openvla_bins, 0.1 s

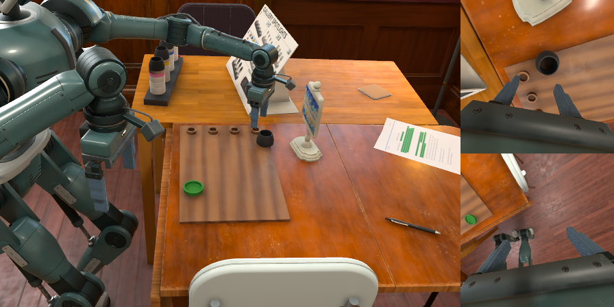R -198 50 806, -4 81 58, -20 56 -80, 110. L 90 -111 1460, -5 81 58, -42 51 -75, 67. Base. Camera 838, 5 -81 -58

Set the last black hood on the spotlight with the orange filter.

128 128 128 128 128 128 255 132 134 124 128 127 127 156 128 128 128
